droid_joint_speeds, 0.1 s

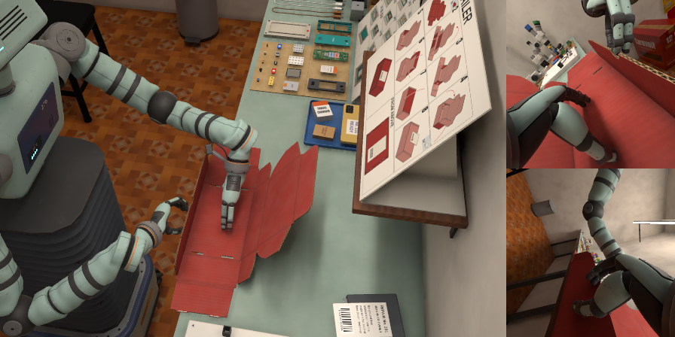R joints 19 26 -15 120 88 -67 -49, 446 -57 848, 50 43 -75, -8 89 46, 39, tips 13 13 104, 17 65 105, 4 65 105. L joints 58 14 -21 71 95 -103 -13, 546 8 813, -10 -4 -99, -11 99 -3, 81, tips 13 8 103, 18 -89 104, 3 -90 105. Torso joints 194. Base. Camera 748 -770 1935, -11 63 -76, 99 16 -1

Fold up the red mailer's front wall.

[0.38, 0.04, -0.17, -0.02, -0.57, -0.36, 1.17, 0.49, 0.000, 0.000, 0.000, 0.000, 0.000, 0.000, 0.000, 0.000, 0.000, 0.00, 0.00, 0.00, 0.00, 0.00, 0.00, 0.00, 0.12, 0.000, 0.000, 0.000, 0.000, 0.000, 0.000, 0.000, 0.000, 0.000, 0.000, 0.000, 0.000, 0.00]
